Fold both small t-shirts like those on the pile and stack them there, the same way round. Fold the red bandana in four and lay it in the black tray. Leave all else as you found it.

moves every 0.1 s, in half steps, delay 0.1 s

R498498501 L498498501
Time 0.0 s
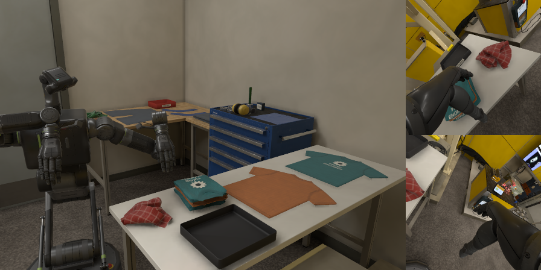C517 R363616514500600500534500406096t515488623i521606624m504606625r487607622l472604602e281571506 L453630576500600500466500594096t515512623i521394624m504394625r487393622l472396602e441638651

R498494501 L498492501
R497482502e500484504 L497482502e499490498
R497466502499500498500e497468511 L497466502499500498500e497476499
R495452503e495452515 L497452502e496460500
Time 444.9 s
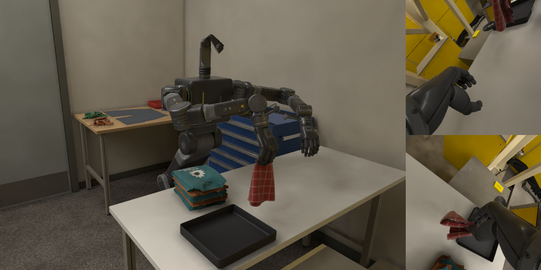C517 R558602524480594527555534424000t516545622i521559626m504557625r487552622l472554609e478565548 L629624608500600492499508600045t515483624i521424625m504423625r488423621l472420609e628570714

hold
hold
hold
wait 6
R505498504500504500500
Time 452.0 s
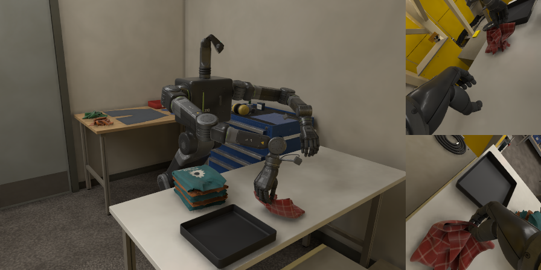C517 R569644523525594523429534438000t516545622i521559626m504557625r487552622l472554609e503580562 L629624608500600492499508600045t515483624i521424625m504423625r488423621l472420609e628570714

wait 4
L492502482499502498500m500501500l500501500
L486506464499506498500t501499500i500501500r500501500
L480510449498508501500
L478510446498508501500l500501500
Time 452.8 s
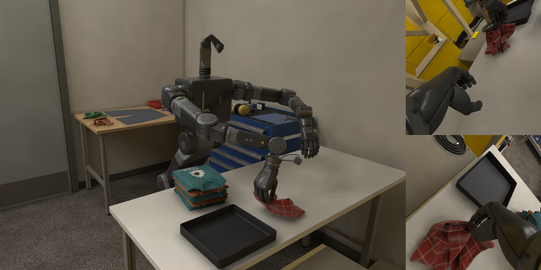C517 R569644523525594523429534438000t516545622i521559626m504557625r487552622l472554609e503580562 L627626602500600491502509600044t515483624i521424625m504424625r488423621l472421609e629572708

L475512441500510500500t500495500i500503500m500502500r500501500e506512439
R497496502 L471514438499512498500t500498500i500501500r500501500l500502500
L468518433499512498500t500496500i500503500r500501500
L466520432497512499500t500501500i500501500r500502500
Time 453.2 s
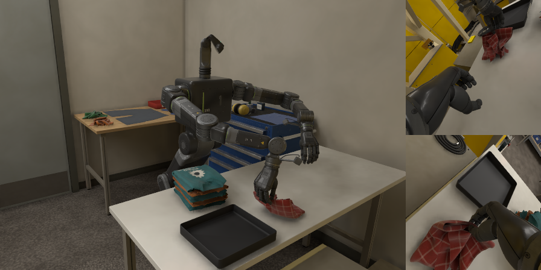C517 R569644523525594523429534438000t516545622i521559626m504557625r487552622l472554609e503580561 L622629590499600491509509599039t515479624i521426625m504426625r488424621l472423609e630575696

L465522430498512501500t500501500m500501500
L462522430498512501500t500501500r500502500l501502500
L459524429499514498500t500499500m500501500
L458526432499514498500t500498500i500501500m500502500r500501500
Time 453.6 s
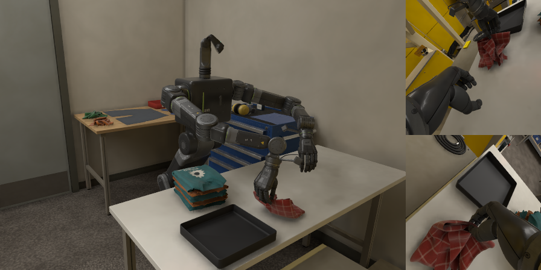C517 R569644523525594523429534438000t516545622i521559626m504557625r487552622l472554609e503580561 L615634576498600490518510598038t515480624i521427625m504427625r488427621l473425609e628580681

L455526434499514498500t500496500i500503500m500501500r500501500l500501500
L453526435498512501500t500499500i500502500m500502500r500502500l500502500e474516427
L449526435498512501500t500497500i500502500
L449524435500512500500t500492498i500505499m500503499r500502500l500502500
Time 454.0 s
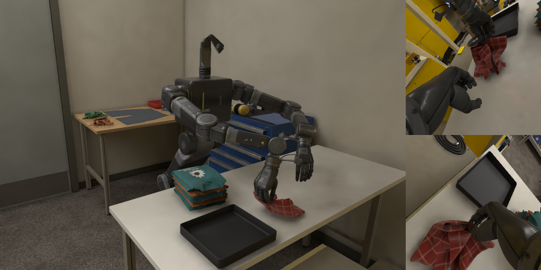C517 R569644523525594523429534438000t516545622i521559626m504557625r487552622l472554609e503580562 L607640562497599490527510596033t515477624i521430625m504429625r488428621l473426609e623584667

L447526440499514498500t500499500i500502500m500501500
L453526446499512498500t500495499i500503499m500502499r500501500l500501500
L462528457499510498500t500503501i500498500m500501500
L471528466500508500500
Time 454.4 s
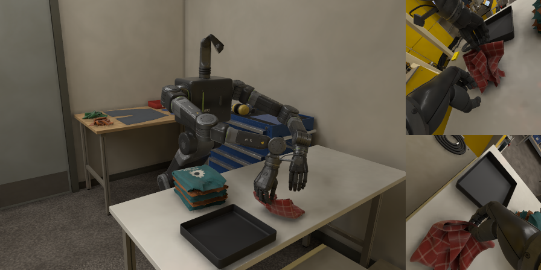C517 R569644522525594523429534438000t516545622i521559626m504557625r487552622l472554609e503580562 L598646551496600491535510593026t515473624i521433625m504431624r488430621l473428609e615588654

L483534478498506501500i500498501m500500501
L489538485
L494526494
hold
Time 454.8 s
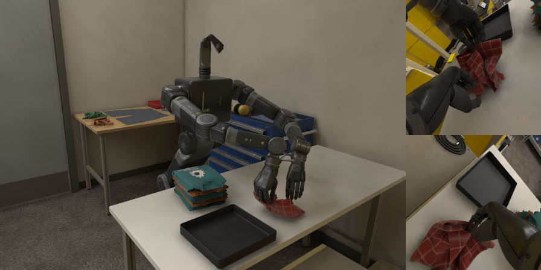C517 R569644522525594523429534438000t516545622i521559626m504557625r487552622l472554609e503580562 L595653547496599490537511592030t515475624i521431626m504431625r488430621l473428609e610592650

hold
hold
hold
L497508502
L497518502
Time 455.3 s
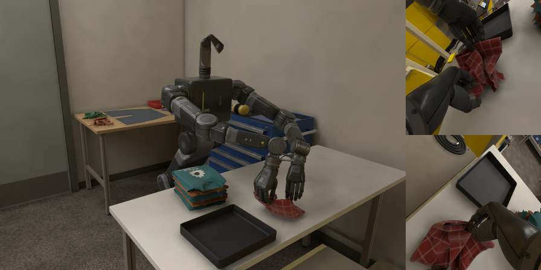C517 R569644522525594523429534438000t516545622i521559626m504557625r487552622l472554609e503580562 L595653547496599490537511592030t515475624i521431626m504431625r488430621l473428609e610592650

L497524502
L498520501
L499520503
L499518503
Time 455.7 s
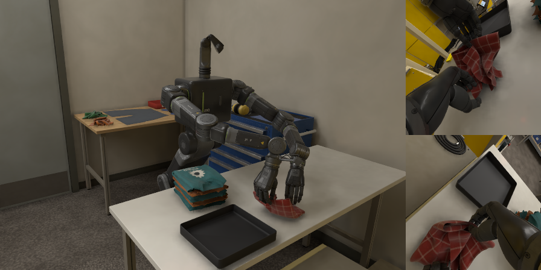C517 R569644522525594523429534438000t516545622i521559626m504557625r487552622l472554609e503580562 L595658547496599490537511592030t515475624i521431626m504431625r488430621l473428609e608595649

L499516503
L498510501t500498500i500502500m500502500r500502500l500503500
L496506500t500495499i500504499r500507500l500507500
L496504498t501489498i500507499m500503499l500507500
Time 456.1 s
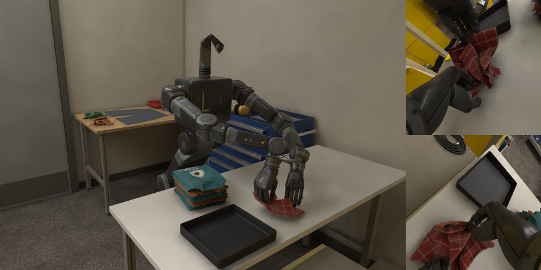C517 R569644523525594523429534438000t516545622i521559626m504557625r487552622l472554609e503580562 L595661547496599490537511592027t515474624i521433625m504432625r488432621l472431609e607596649

Lt501484496i500509498m500504499r500505500l500505500
L496502498m500504499r500503500
L496498498t501489497i500506498m500505499r500503500l500503500
L496498498t500492498i500506499m500505499r500503500
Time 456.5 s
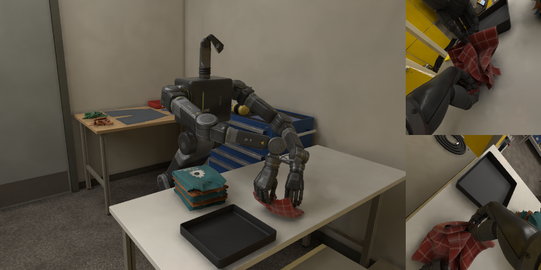C517 R569644522525594523429534438000t516545622i521559626m504557625r487552622l472554609e503580562 L594661546496599490537511592004t517458620i521442623m504437624r488438621l472436609e606596648

Lt500494498i500505499r500503500l500503500
L496496498t500494498i499506499m500504500r500503500l500503500
Lt500493497r500503500l500503500
L496498498t500492497i500506498m500504499
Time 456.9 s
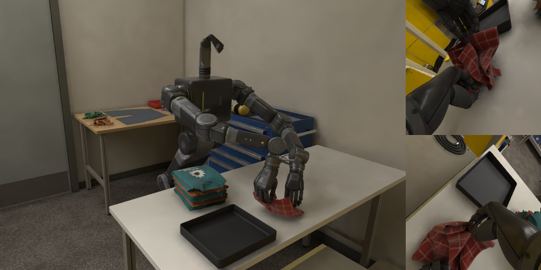C517 R569644523525594523429534438000t516545622i521559626m504557625r487552622l472554609e503580562 L594661546496599490537511592000t516457621i520443624m504441624r488442621l472440609e606596647

L498498497t501491497i500507498r500502500l500502500
Lm501503499r500502500l500502500
L497498499i499508497
Lt501491496m500503499r500502500l500502500
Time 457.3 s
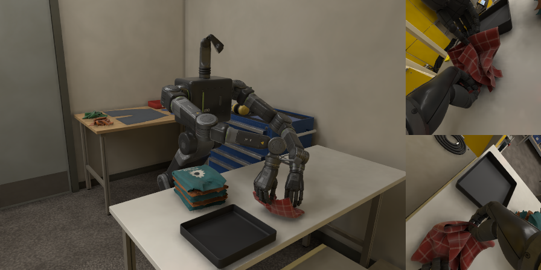C517 R569644522525594523429534438000t516545622i521559626m504557625r487552622l472554609e503580562 L594661545496599490537511592000t516457621i520443624m505443624r488445621l472443609e605596646

Li500509497
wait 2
Lt501490496
hold
Lm500503499
L498496501r500501500
L498490501i499509497e505490497
L499482503l500501500
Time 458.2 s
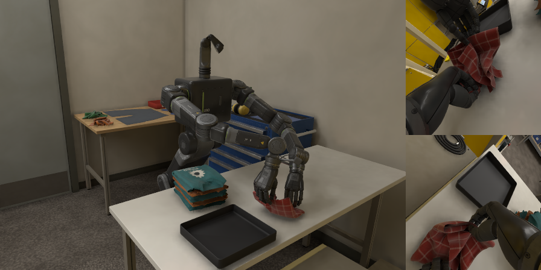C517 R569644523525594523429534438000t516545622i521559626m504557625r487552622l472554609e503580562 L594661545496599490537511592000t516457621i521443625m504443624r488446621l472444609e605596646

L501476502
L499470503
L498466504
L499462505
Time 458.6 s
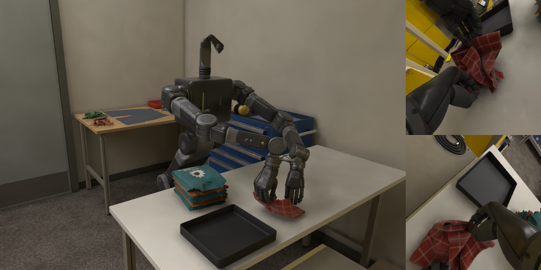C517 R569644522525594523429534438000t516545622i521559626m504557625r487552622l472554609e503580561 L594657545496599490537511592000t516457621i521444625m504444624r488447621l472445609e608593647

L499464505
L499474505
L499486503
hold
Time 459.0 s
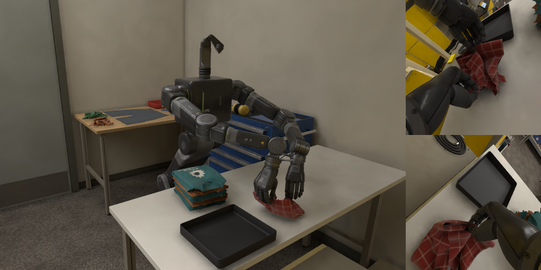C517 R569644522525594523429534438000t516545622i521559626m504557625r487552622l472554609e503580561 L594651546496599490537511592000t516457621i521444625m504444624r488447621l472445609e610591648

L498496501
hold
hold
R497500502t501509496i500489496m500496498r500501500l500502500
Rt500497501i500496499m500500499r500505500l500506500
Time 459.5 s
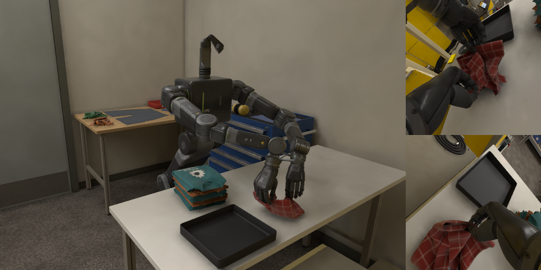C517 R569644523525594523429534438000t516545622i521559626m504557625r487553622l472554609e503580561 L594651546496599490537511592000t516457621i521444625m504444624r488447621l472445609e610591648

R496502500t499490502i500501499m500503500r500508500
R498502501t498489503i500502500l500507500
R498504501t499487502i500506501m500506501r500507500l500507500
R499504503t500494501i500503501m500503501r500503500l500504500
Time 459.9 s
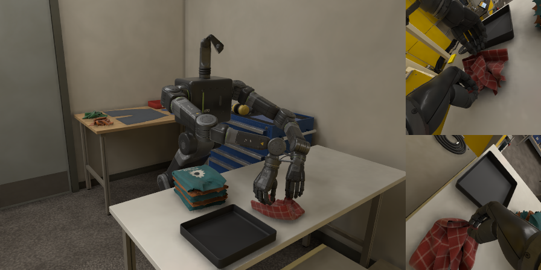C517 R568645522525594523429534438012t515533625i521561625m504560625r487561622l472563609e503581562 L594651546496599490537511592000t516457621i521444625m504444624r488447621l472445609e610591648

Rt500494500i500506500m500506500r500506500l500506500
Rt500499500i500502500m500501500r500502500l500502500
R496484500497498502500t500496500i500504500m500504500r500504500l500504500
R494468497492494507500t500498500i500501500m500502500r500502500l500502500
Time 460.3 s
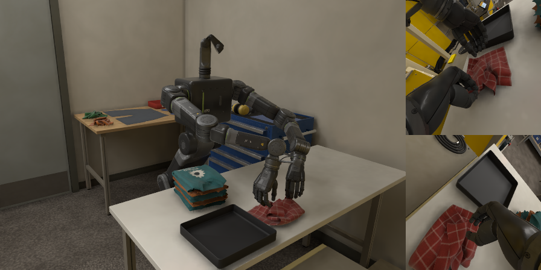C517 R568645522525594522429533438021t515529625i521565626m504565625r487566622l472567609e503581562 L594651546496599490537511592000t516457621i521444625m504444624r488447621l472445609e610591648

R491456496489492509500t500497500i500503500m500504500r500503500l500504500
R491454496490492510500t500499500m500502500l500502500 L498496501
R489458497490490510500t500497500i500503500m500502500r500502500l500503500 L500486504499498498500
R490460499491488508500 L501476506497498499500
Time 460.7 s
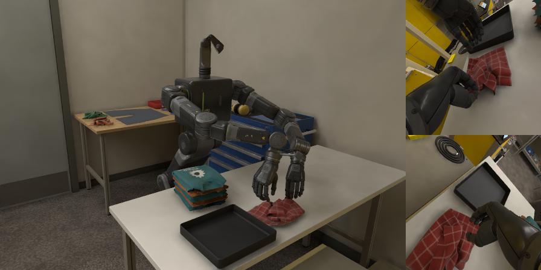C517 R567637521517597517431524432027t515526625i521568626m504568625r487569622l472571609e502577560 L594650546496599490537511592000t516457621i521444625m504444624r488447621l472445609e610590649

R488466500490484503500m500501500l500501500e478482482 L504468507496496500500
R487468501492482498500 L502466508497496502500
R483470503491480496500 L502464508497496502500
R481470504493480495500r500501500 L502462508497496502500
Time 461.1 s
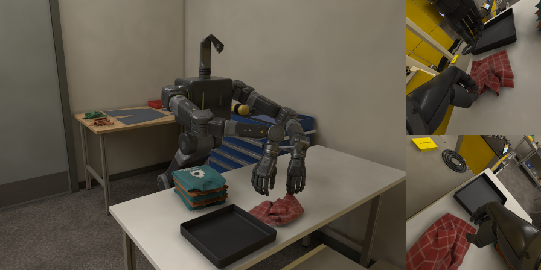C517 R564631521515598512440519422030t515524625i521569626m504569625r487569622l472572609e495574555 L595644547495599488535513593000t516457621i521444625m504444624r488447621l472445609e614588652

R482470505493480495500 L503460510497496502500
R482470508493478495500 L503458510496494500500e518478515
R481470511491476496500 L503458512494494501500
R479472512490476494500m500501500 L502456511495494503500t501490497
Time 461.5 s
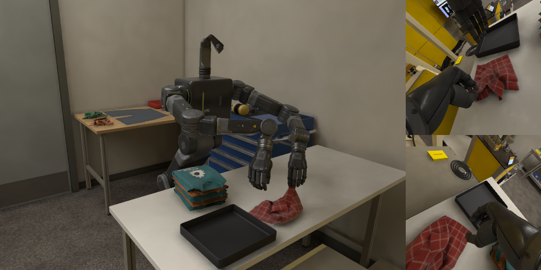C517 R561625522517598509453516413030t515524625i521569626m504569625r487570622l472572609e486572551 L596636549495599484531517594000t516454620i521446624m504444623r488447621l472445609e617584655

R479472512490476494500 L503454512495496503500m501502500
R478474515490476494500 L502452511494496501500
R479476516493476495500 L500452512494494501500t502492496i499508497m500504499r500501500l500501500
R479478519492474493500 L498450513492492502500t502491496m500504499
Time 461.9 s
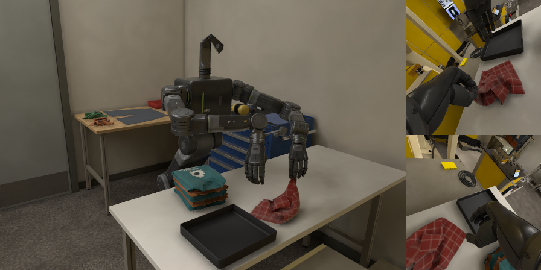C517 R557620524519598505468511406031t515524625i521569626m504570625r487570622l472572609e476571548 L596628550494598480528521594000t515454621i521445624m504444624r488447621l472445609e620582659

R479478519490474494500e453488490 L499448514492490502500r500501500
R480480521490474494500i500501500l500501500 L497448515489488502500i500508497
R484480521490474494500 L497446515488488500500r500501500l500501500
R484482521490472494500 L497446515487488501500
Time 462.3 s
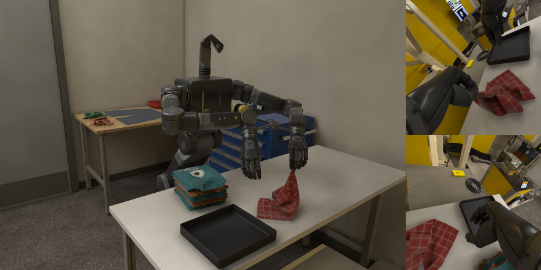C517 R554617528523597502487505401031t515524625i521570626m504570625r487570622l472573609e467569547 L596618553495596473520528594000t516454621i521446624m504445624r488448621l472446609e623579665

R487484521491474492500 L497446515489490502500e513482523
R486486520494474490500 L497446518489488502500
R488488519501478486500 L497444518488488503500
R489488518505480481500 L495446519487488501500
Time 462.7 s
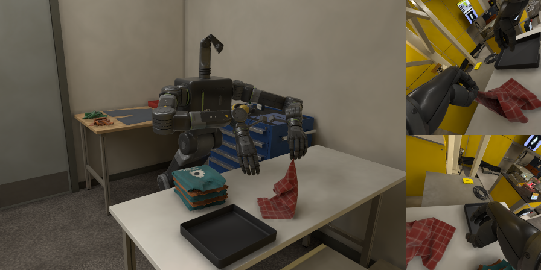C517 R552614531529596503504502400031t515524625i521570626m504570625r487570622l472573609e457569546 L596607556497594465512535593000t516454621i521446624m504445624r488449621l472447609e626576669

R489490518509482479500 L497444518487488501500
R489490518510482478500 L494444517489488502500
R488490519510482478500 L494444517489488502500
R489490518510482478500 L494444517487488501500
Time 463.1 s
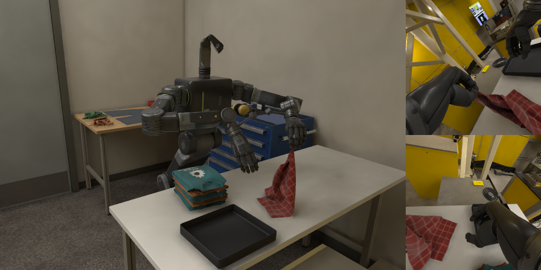C517 R550612535542590513517506402031t515524625i521570626m504570625r487570622l472573609e446571547 L595596559499590457504543590000t516454621i521446624m504445624r488449621l472447609e627576673

R489490518510482478500 L496444516487488501500
R489490518510482478500e451498512 L496444516488488503500
R490492519510482478500 L496444516489488502500
R490494519510482478500 L495444515488488500500
